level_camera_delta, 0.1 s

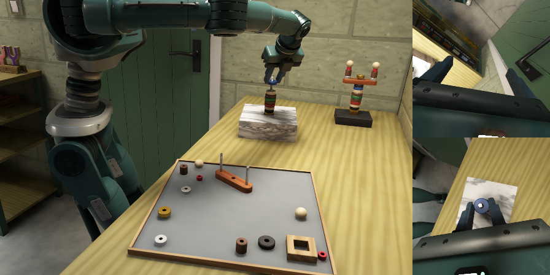R 216 255 1062, -13 83 54, 97 0 23, 31. L -55 131 1394, 0 100 0, -12 0 99, 110. Base. Camera 436, 0 40 92, 100 -1 0

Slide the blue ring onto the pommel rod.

R500512502495500498470 B500500500
